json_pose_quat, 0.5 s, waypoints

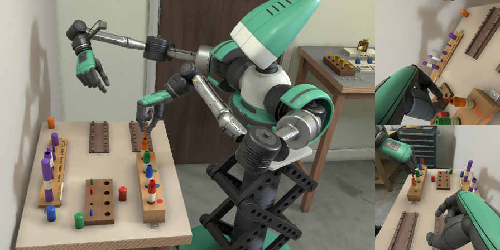R 530 -270 186, -48 31 -82, 53 85 0, 21, tips 15 22 124, 15 72 126, 7 43 74, -10 40 66, -22 39 60. L 487 -12 153, 27 24 -93, -84 53 -11, 0, tips 15 -37 124, 16 -55 125, 7 -44 66, -10 -41 59, -21 -41 53. Base. Camera 956 1001 843, -45 -73 -51, -88 47 9
{"right": {"position": [0.530, -0.270, 0.186], "rotation": [0.288, -0.264, -0.917, -0.084], "gripper": 0.021, "thumb": [0.015, 0.022, 0.124], "index": [0.015, 0.072, 0.126], "middle": [0.007, 0.043, 0.074], "ring": [-0.010, 0.040, 0.066], "little": [-0.022, 0.039, 0.060]}, "left": {"position": [0.487, -0.012, 0.153], "rotation": [0.179, -0.484, 0.856, 0.039], "gripper": 0.000, "thumb": [0.015, -0.037, 0.124], "index": [0.016, -0.055, 0.125], "middle": [0.007, -0.044, 0.066], "ring": [-0.010, -0.041, 0.059], "little": [-0.021, -0.041, 0.053]}, "base": [0.000, 0.000, 0.000]}

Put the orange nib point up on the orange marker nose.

{"right": {"index": [0.016, 0.073, 0.125], "ring": [-0.010, 0.040, 0.065], "little": [-0.021, 0.039, 0.060]}, "left": {"position": [0.486, -0.014, 0.139], "rotation": [0.177, -0.484, 0.856, 0.039], "thumb": [0.016, -0.042, 0.123], "index": [0.017, -0.051, 0.124]}}
